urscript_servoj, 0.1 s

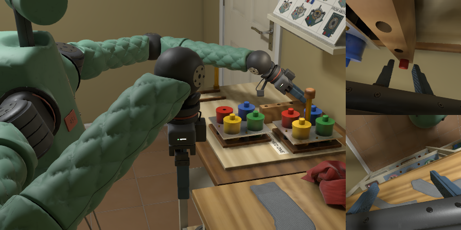R joints 114 86 -84 136 -68 108 -127, 448 -424 1124, 0 0 -100, 0 100 0, 110. L joints 71 62 -73 106 48 -51 45, 907 372 935, 77 -12 -62, 15 99 0, 39. Torso joints 583. Base. Camera 436 -1180 1603, 0 91 -42, 100 -1 -4
servoj([1.9811, 1.5097, -1.4745, 2.3773, -1.1786, 1.8920, -2.2086]) # right
rq_move(0) # right
servoj([1.2415, 1.0826, -1.2701, 1.8434, 0.8358, -0.8938, 0.7884]) # left
rq_move(165) # left
set_torso([0.583])
set_base([0.000, 0.000, 0.0000])

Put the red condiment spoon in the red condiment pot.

servoj([1.2418, 1.0832, -1.2700, 1.8442, 0.8371, -0.8950, 0.7876]) # left
rq_move(232) # left
set_base([0.000, 0.000, 0.0002])
